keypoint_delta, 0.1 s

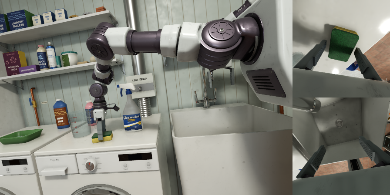R 410 69 828, 0 100 0, 99 0 -13, 104. L -258 234 735, -10 99 3, 13 4 -99, 85. Camera 562, -1 10 99, 99 13 0

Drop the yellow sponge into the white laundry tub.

R500500500 L499513500500500501500499501
